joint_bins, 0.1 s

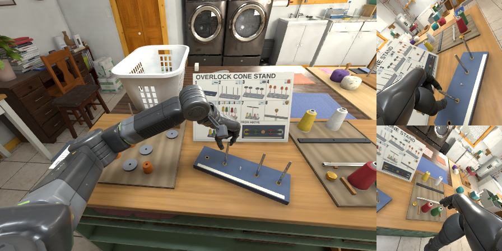R joints 109 66 -69 110 -99 92 -138, 469 -315 1115, 0 0 -100, 100 0 0, 96, tips 15 -12 123, 21 106 124, 4 106 125, -13 107 122, -28 104 102. L joints 69 39 -54 107 62 -75 18, 520 100 930, 4 -3 -100, -76 64 -5, 10, tips 15 -29 124, 15 -65 126, 6 -43 72, -10 -40 65, -22 -40 59. Torso joints 239. Base. Head 25 35. Camera 118 37 1338, 69 35 -63, 43 -90 -4

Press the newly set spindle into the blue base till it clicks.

128 128 128 128 128 128 128 255 128 128 128 128 128 128 128 128 128 128 128 128 128 128 128 128 128 128 130 127 128 130 27 128 128 128 128 128 128 128 128 129 128 128 128 129 129 128 128 128 128 128 128 128
